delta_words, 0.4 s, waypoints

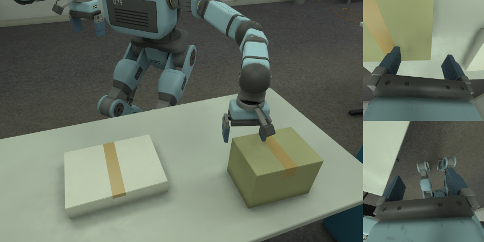R -333 330 970, 0 100 0, -90 0 43, 94. L 178 481 568, 1 100 0, -100 1 -5, 94. Camera 655, 0 61 79, 100 -1 0

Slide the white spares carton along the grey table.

R left 1 L left 145 down 10 away 9 cw 9
